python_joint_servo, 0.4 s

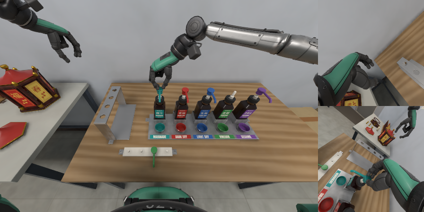R joints 107 35 -95 91 120 -60 -37, 493 -7 248, 0 0 -100, 6 100 0, 8, tips 15 35 124, 24 59 125, 6 58 125, -10 40 66, -21 39 59. L joints 126 65 -107 83 98 -65 6, 585 366 333, 0 -1 -100, -98 21 0, 39, tips 15 -20 125, 24 -74 125, 6 -74 125, -10 -40 66, -21 -39 60. Torso joints 266. Base. Head 0 41. Camera 127 0 519, 68 0 -73, 0 -100 0
right.servo_j([1.860, 0.615, -1.655, 1.585, 2.094, -1.049, -0.638])
right.gripper.move(0.008)
right.move_thumb(0.015, 0.035, 0.124)
right.move_index(0.024, 0.059, 0.125)
right.move_middle(0.006, 0.058, 0.125)
right.move_ring(-0.010, 0.040, 0.066)
right.move_little(-0.021, 0.039, 0.059)
left.servo_j([2.200, 1.133, -1.865, 1.453, 1.711, -1.138, 0.102])
left.gripper.move(0.039)
left.move_thumb(0.015, -0.020, 0.125)
left.move_index(0.024, -0.074, 0.125)
left.move_middle(0.006, -0.074, 0.125)
left.move_ring(-0.010, -0.040, 0.066)
left.move_little(-0.021, -0.039, 0.060)
torso.move(0.266)
base.move(0.000, 0.000, 0.000)
head.move(-0.001, 0.722)

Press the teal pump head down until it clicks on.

right.servo_j([1.821, 0.622, -1.663, 1.588, 2.072, -1.026, -0.656])
right.gripper.move(0.009)
right.move_index(0.024, 0.059, 0.126)
right.move_middle(0.006, 0.059, 0.126)
right.move_little(-0.021, 0.039, 0.060)
left.servo_j([2.197, 1.125, -1.866, 1.444, 1.713, -1.136, 0.100])
left.move_thumb(0.015, -0.020, 0.124)
left.move_middle(0.007, -0.074, 0.125)
